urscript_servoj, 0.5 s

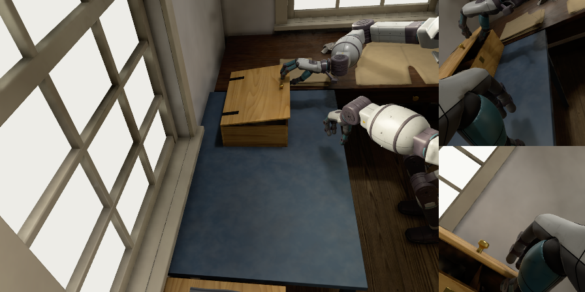R joints 100 50 -74 124 -10 -72 83, 819 -126 182, 76 0 -65, 65 0 76, 27, tips 21 34 154, 29 82 154, 6 82 155. L joints 146 71 -115 125 100 -45 -13, 606 215 109, 0 0 -100, -47 88 0, 50, tips 21 -23 153, 30 -94 154, 5 -93 154. Torso joints 313. Base. Camera 829 1408 1156, 18 -72 -67, -98 -14 -11
servoj([1.7370, 0.8664, -1.2992, 2.1638, -0.1716, -1.2518, 1.4469]) # right
rq_move(196) # right
set_thumb([0.021, 0.034, 0.154]) # right
set_index([0.029, 0.082, 0.154]) # right
set_middle([0.006, 0.082, 0.155]) # right
servoj([2.5427, 1.2337, -2.0124, 2.1814, 1.7474, -0.7893, -0.2214]) # left
rq_move(147) # left
set_thumb([0.021, -0.023, 0.153]) # left
set_index([0.030, -0.094, 0.154]) # left
set_middle([0.005, -0.093, 0.154]) # left
set_torso([0.313])
set_base([0.000, 0.000, 0.0000])

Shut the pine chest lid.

servoj([1.7250, 0.8664, -1.2998, 2.1648, -0.1828, -1.2517, 1.4500]) # right
rq_move(202) # right
set_thumb([0.022, 0.038, 0.153]) # right
set_thumb([0.021, -0.022, 0.153]) # left
set_base([0.000, 0.000, -0.0002])
